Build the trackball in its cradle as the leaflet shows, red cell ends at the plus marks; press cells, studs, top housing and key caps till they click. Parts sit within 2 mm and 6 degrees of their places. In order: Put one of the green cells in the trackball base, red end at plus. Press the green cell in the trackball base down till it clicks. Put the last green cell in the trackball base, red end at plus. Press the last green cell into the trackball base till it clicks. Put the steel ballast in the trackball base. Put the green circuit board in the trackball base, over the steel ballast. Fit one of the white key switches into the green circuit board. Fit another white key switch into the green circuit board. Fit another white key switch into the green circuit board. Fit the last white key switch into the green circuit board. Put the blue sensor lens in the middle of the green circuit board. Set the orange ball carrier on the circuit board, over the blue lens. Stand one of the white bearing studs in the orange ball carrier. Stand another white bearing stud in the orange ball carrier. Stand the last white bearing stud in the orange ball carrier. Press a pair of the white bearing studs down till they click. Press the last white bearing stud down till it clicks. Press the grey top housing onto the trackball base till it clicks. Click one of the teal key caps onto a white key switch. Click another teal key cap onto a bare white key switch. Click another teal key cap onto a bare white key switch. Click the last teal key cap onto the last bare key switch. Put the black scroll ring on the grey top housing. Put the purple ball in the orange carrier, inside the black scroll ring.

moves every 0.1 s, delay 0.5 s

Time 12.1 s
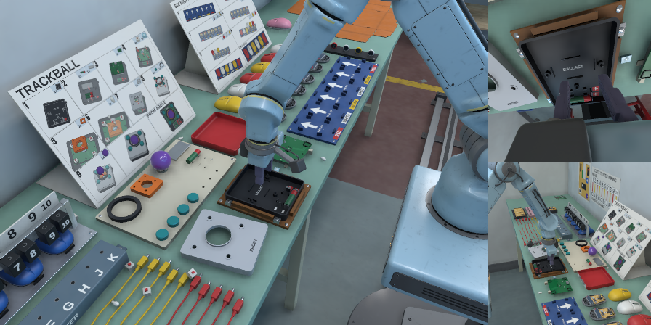C541 R505661423500600500544500590047e552542411

R454500527
R464501521
R481502511
R493503504
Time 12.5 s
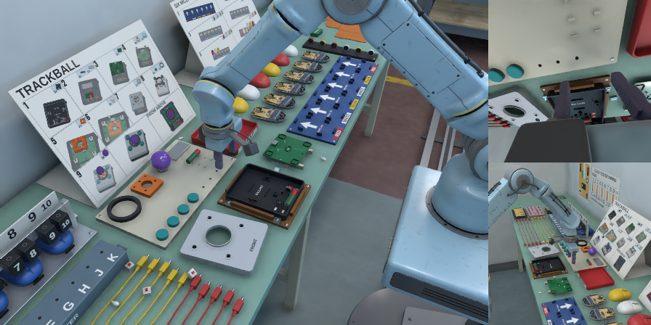C541 R482661437500600500544500590057e542553419

hold
R500501500
hold
hold
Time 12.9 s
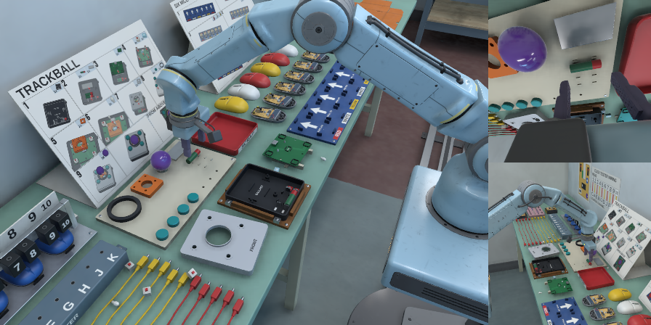C541 R464661447500600500544500590057e532568424

R500506500500501500500
R500512500
R500514500
R501511500
R501506501
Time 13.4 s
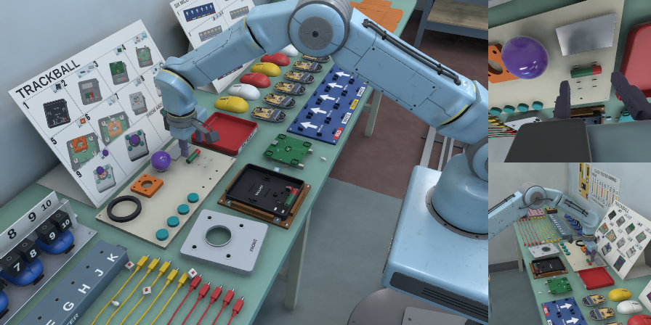C541 R464662447500600500544500590057e531570425

hold
R500500501
R500500501501500500485
hold
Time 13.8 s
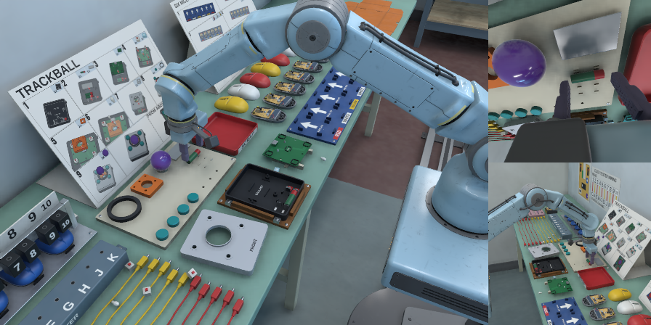C541 R463666447500600500545500589057e530572425

R500500500500500500500
hold
hold
R500500499500500500492
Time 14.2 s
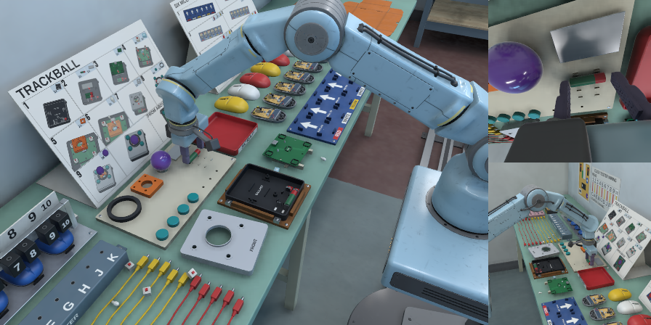C541 R464668448500600500545500589057e530573426

hold
R500500500
hold
R500499500
